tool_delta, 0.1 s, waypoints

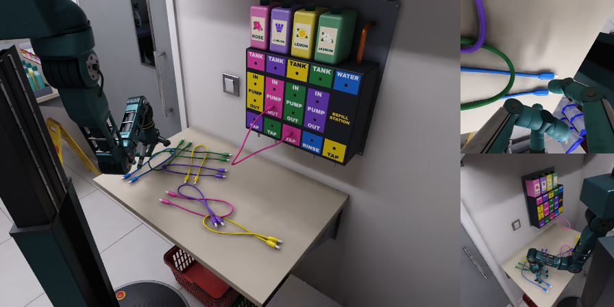R -381 755 1052, -32 88 -35, -69 -47 -54, 38, tips 0 30 106, 22 13 152, -23 13 152. Base. Camera 1713, -1 56 83, 100 2 0

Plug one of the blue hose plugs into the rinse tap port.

R481519521481507480499t500500498i500500500m501500499 B500500500
